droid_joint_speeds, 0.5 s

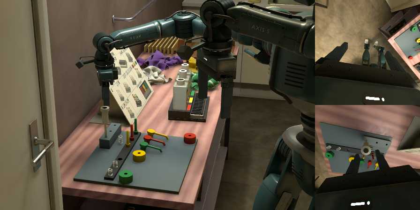R joints 86 57 -93 61 -89 83 12, 532 -476 197, 0 0 -100, -14 -99 0, 46. L joints 126 43 -103 98 117 -98 53, 437 202 438, 0 0 -100, 0 -100 0, 110. Torso joints 462. Base. Camera 909 1178 884, -30 -87 -39, -95 33 0

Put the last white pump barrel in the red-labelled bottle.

[-0.03, -0.05, 0.00, -0.07, 0.00, -0.03, -0.02, 0.58, 0.00, 0.00, 0.00, -0.01, 0.00, 0.00, 0.00, 0.00, 0.000, 0.000, 0.000, 0.000]
